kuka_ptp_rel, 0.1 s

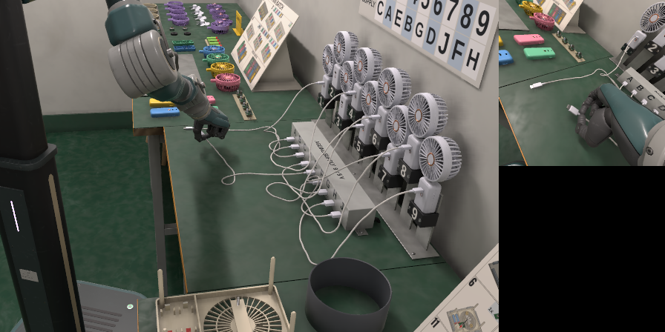R joints -50 30 7 112 -3 -30 68, 244 -333 826, 14 19 -97, 82 -58 0, 0, tips 17 38 107, 19 51 108, 7 45 64, -10 42 57, -22 41 52. Torso joints 877. Base. Camera -937 -695 1470, 85 17 -51, 22 -97 4

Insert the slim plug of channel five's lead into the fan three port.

PTP_REL {A1 0.29, A2 2.90, A3 1.12, A4 1.59, A5 6.76, A6 -5.77, A7 1.82}
